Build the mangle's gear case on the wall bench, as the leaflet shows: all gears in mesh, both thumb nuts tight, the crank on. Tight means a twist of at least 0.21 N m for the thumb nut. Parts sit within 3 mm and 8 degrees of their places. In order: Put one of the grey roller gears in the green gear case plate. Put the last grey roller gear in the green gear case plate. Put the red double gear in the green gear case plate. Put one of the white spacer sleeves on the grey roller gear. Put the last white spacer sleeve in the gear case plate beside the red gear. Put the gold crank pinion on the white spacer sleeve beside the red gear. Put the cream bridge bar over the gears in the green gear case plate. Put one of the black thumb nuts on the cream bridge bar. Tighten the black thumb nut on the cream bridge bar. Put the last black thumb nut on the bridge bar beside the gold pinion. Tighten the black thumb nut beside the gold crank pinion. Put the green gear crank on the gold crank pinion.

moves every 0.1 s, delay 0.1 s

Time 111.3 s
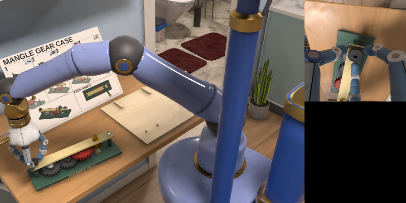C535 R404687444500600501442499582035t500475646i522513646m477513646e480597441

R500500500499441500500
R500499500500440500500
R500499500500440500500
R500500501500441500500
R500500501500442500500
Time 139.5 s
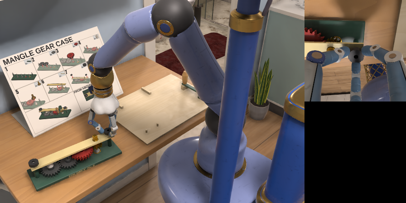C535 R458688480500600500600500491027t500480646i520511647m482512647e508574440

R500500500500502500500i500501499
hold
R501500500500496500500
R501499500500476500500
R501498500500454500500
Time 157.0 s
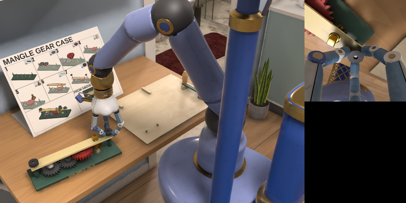C535 R458689480500600500587500550024t500481646i518510646m481510646e507574441

R499499499500557500500t500499500i500501500m499500500
R500499499500536500500t500498500i500501500m498500500e495504488
R500500499500514500500t500497500i500501499m498500500
Rt500497500i501501499m497501500
Ri501501499m498501500
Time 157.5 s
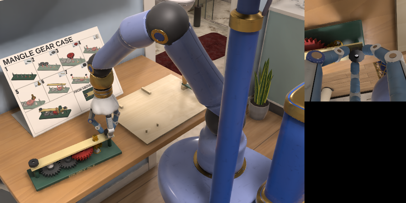C535 R458689480500600500599500486029t500479646i521511647m480511646e505576436

R501500500500495500500m499500500
R500499500500475500500t500499500
R500497500500454500500
R500497501500443500500t500498500
R501498501500441500500m500501500
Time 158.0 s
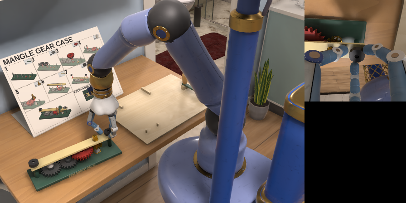C535 R458688479500600500595500531033t500477646i522512646m478511646e508574440

R501498500500442501500
R501499500500442501500t500499500i501501500
R500500500500442500500
R499500500500441500500
R500499500499441500500
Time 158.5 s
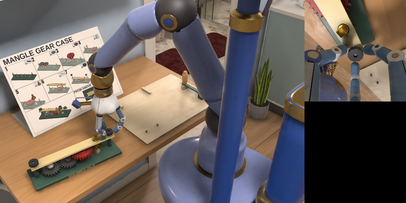C535 R458688479500600500507500600035t500475646i522513646m478512646e511572447

R501499500499440500500
R500500501500441500500m499501500
R500500500500441500500
R500500500500441500500
R500500500499441500500
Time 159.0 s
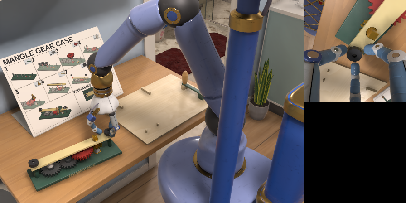C535 R458688479500600500421500561036t500475646i523513646m477513646e513572452

R500500501499441500500e502500505
R500500500500441501500
R500500500500441501500
R501499500500441500500
R501500500500441500500
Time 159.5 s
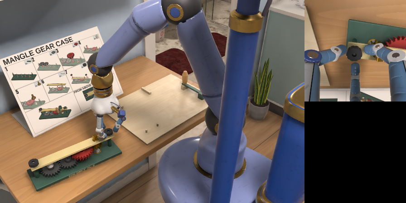C535 R458688480500600500409500459036t500475646i523513646m477513646e515572455

R500500500500441500500
R500501500500440500500
R500502500500441500500t500501500i499499500m502499500
R501502500500441500500t500507500i494496500m507496500
R500502500500444500500t500510500i491494500m510494500
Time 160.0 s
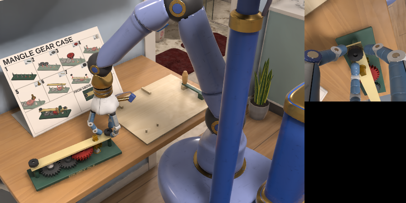C535 R458688479500600500494500400035t500475646i522513646m478513646e516572460

R500501500500460500500t500508500i493496500m507496500
Rt500506497i491495495m508495495
R500500500500516500500t500516490i478487485m522488485
R500501500500544500500t500525483i468480473m533482473
R500500500500558500500i468481475m532483475
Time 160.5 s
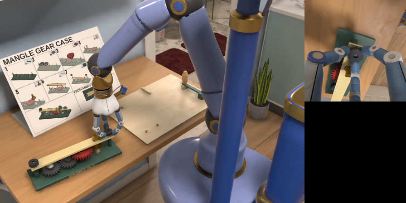C535 R458689479500600500521500402023t500481646i518510646m483510646e516572461

R500499500500560500500m530483477e496499489
R500499500500560500500i469483476
R500499500500561500500t500524486
R500499500500561500500
R499499499500561500500
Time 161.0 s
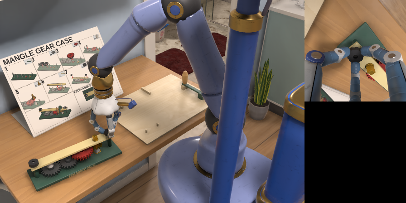C535 R459689480500600500422500437022t500481645i517510645m484509645e514572456

R499499499500560500500
R499499499500560499500
R499498500500559499500
R499498499500559500500
R499499499501560500500e496501488
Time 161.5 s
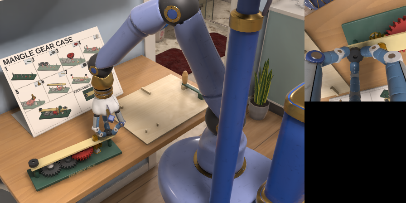C535 R459689480500600500409500541022t500481645i517510645m483509645e512572452

R499499499500561500500
R499498499500561500500
R499498500500556500500i471481478m532484477
R499498500500535500500
R499498500500513500500
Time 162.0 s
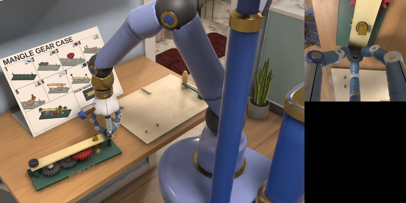C535 R459689480500600500489500599022t500481645i517510645m483509645e510573447

hold
hold
R498498500500514500500
R498498500500528500500
R498498499500535500500
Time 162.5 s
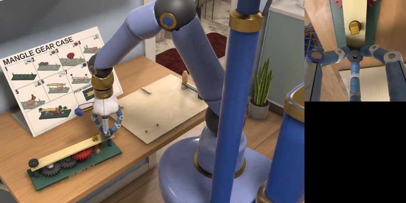C535 R459689480501600500509500600022t500481645i517509645m483509645e510573446

R498498500501537500500
R498498500501538500500e496501489
R498498500500537501500
R498498500500535501500
R498498500500532500500i468484477m529480477
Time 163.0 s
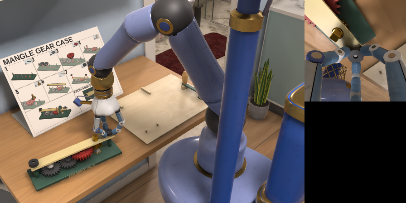C535 R459689479500600500569500573022t500481645i519508645m485512645e508574442

R498498500500527500500
R498498501500522500500i466487476m526477477
R499498500500517500500m526474476
R499498500500512500500i465491477m525472476
R499498500500506500500i465493477m524470476
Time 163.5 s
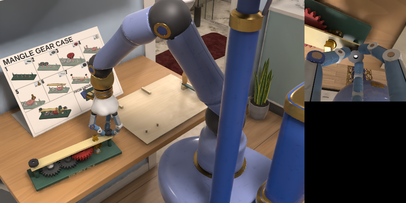C535 R459689479500600500592500538023t500482644i520503645m488516645e507575440

hold
Ri463495477m524470476
hold
Rt500517490i470493482m522477481
Rt500506497i490498496m508492496
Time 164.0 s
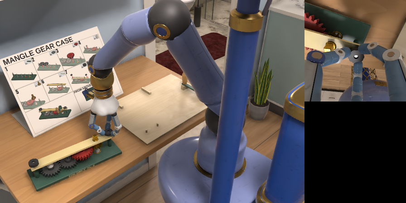C535 R459689480500600500594500535022t500482644i519504645m486514645e507575440

Rt500499500i501500500m501501500
Rt500499500m500501500
Rt500498500i501500500m499500500
Rt500498500i501501500
Rm499499499
Rt500500499
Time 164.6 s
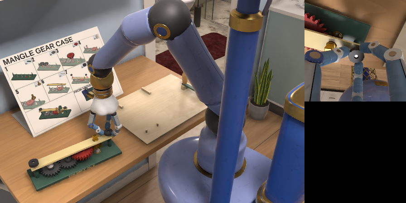C535 R458689480500600500594500535029t500479645i523505645m484517646e507574440

R500500500500496500500t500501500
R500499500500476500500
R500498500500455500500m501499499
R501497501500444500500
R501498501500442500500
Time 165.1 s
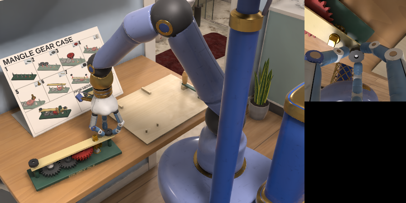C535 R458688479500600500562500579029t500480645i523505645m483516645e509573443

R500499500500441501500
R500501500500441501500t500498502i496506501m497495501
R501502500500441500500t500496502i491503501m494497502
R500502500500445500500t500501500i493502499m501494500
R500502500499461500500t500515494i481491490m518488491
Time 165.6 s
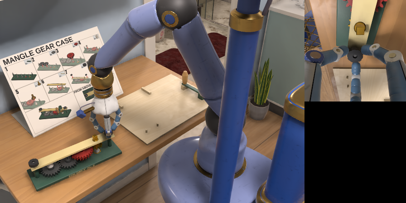C535 R458689479500600500461499592028t500477646i517510646m480512646e511572449

R500501500499479500500t500526486i471483478m531482479
R500500500500491500500t500525486i472482478m531483479
Rt500519490i478485485m526487485
Rt500522488i476482482m529487481
Rt500524486i474480479m533485478
R501499501500502500500t500525485i472480477m534485476
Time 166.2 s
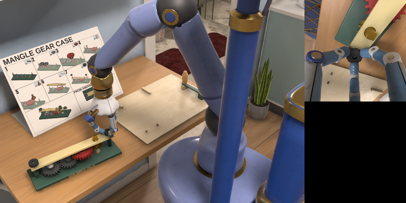C535 R458689479500600500443500582023t500481645i514511645m481509645e511572450

R501499501500513500500e498501494
R500499500500525500500i472479477
R500499500500530500500i472480477m532484477
R500499500500529500500
R499499500500525500500i468485476m528480478
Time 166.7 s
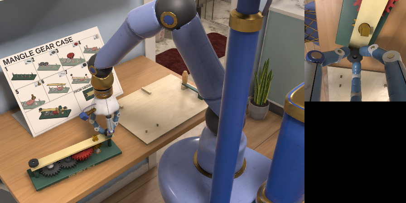C535 R459689480500600500480500598022t500481645i519505645m487514644e510573447

R498499500500521500500i466487476m525478479
R498499500500513500500i465489475m523476479
Ri466491478m523474479
Rt500520489i472496484m517475484
Rt500520490i472497485
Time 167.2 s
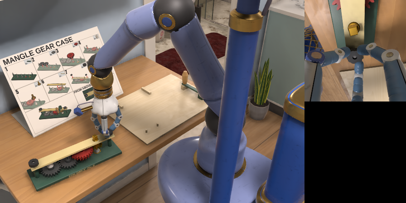C535 R458689480500600500499500600022t500481645i516504644m486516645e510573447

Rt500522488i469496482m520472481
Rt501525486i466494478m524470477
R501498500
Ri466495478m523469476
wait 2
R501498500500510500500t501525485i465496477m524467475
R501498500500519500500
R502498499500522500500t501526484i464497477m523466474
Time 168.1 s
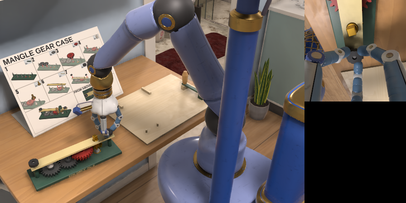C535 R458689480500600500511500599021t500481645i516504644m486515645e509573446

R502498499500522500500
R501498499500522500500
R501498499500519500500t501526485i464499478m522464474
R502498499500512500500t501526485
R502498499500506500500t501526485i464500478
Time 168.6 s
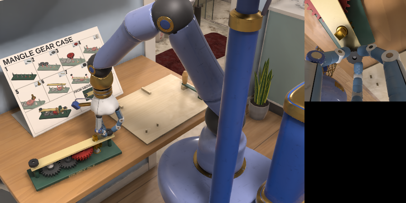C535 R458689480500600500541500591021t500481645i516504644m486516645e509573444

Rt501526484i463501478m522462473
Rt502526484m521462473
Rt501520489i470500484m519469480
Rt500507497i491498496m509490495
R501497498t500499500i501500500m500500501
Rt500499500m499500500
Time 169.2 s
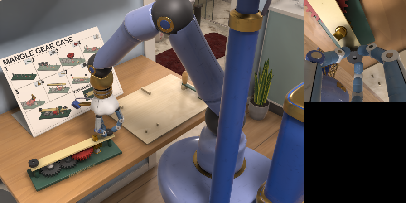C535 R458689480500600500542500591024t500481645i518504645m486518645e509573444

R501498499t500498500i500502500m497499500
Rt500498500i500502499m497499499
Rt500496500i501502499m496500499
Rt500498500i500502499
Ri500502499m498500500
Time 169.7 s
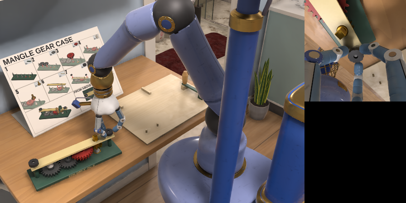C535 R458688479500600500543500590031t500477645i521507644m481518645e509573444

hold
R500499500m501500501
R500495500m501500500
R501489502
R506481507500498500500t500498500i502503501m498498500
R511475514500496500500t500495501i505506502m494498501
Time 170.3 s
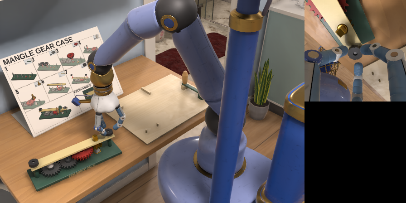C535 R459684481500600500542500591031t500477645i520508644m482518645e513572445

R522478529500492500500t500492501i507507502m492499501
R532484542500489500500i506506502m493500501
R538491550500487500500t500496501
R539496551500487499500
R539499551501487499500
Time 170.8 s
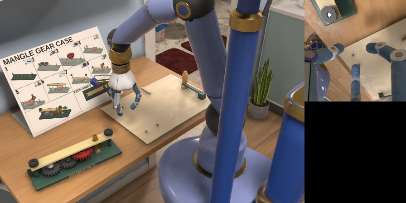C535 R476677501499600499524501597046t500468646i527515646m474516646e522569452

R538500550501487500500
R539500550501487500500m499500500
R539500551501486499500
R538500551501486499500e490508523
R539500551500486500500
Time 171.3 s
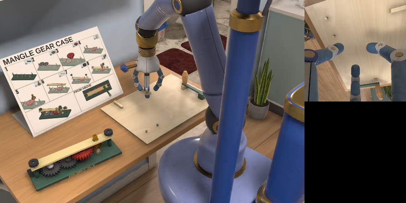C535 R499677530500600499497501600047t500468647i528515646m473516646e520571463

R539500551501487500500
R539500551501487500500
R538500550501486500500
R538500550501486500500
R537500548501487500500
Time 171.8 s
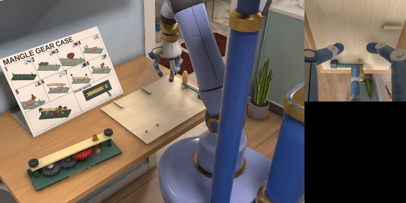C535 R518677554500600499475501597047t500468647i528515646m473516646e520578481

R533500543501489500500
R526500533501491500500
R519500524501493500500
R511500515501496500500
R506500509501498499500
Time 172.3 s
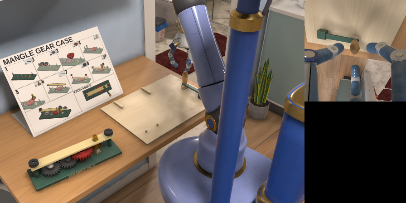C535 R531677570499600499461501592047t500468647i528515646m473516646e524585495

R503500504
hold
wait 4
R499500500
hold
R499500500
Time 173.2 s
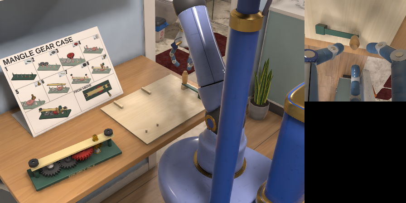C535 R531677571500600500460500592047t500468647i528515646m473516646e524586495

hold
hold
R501508500
R502518499501500501500
R502525499e496507506
R502526499
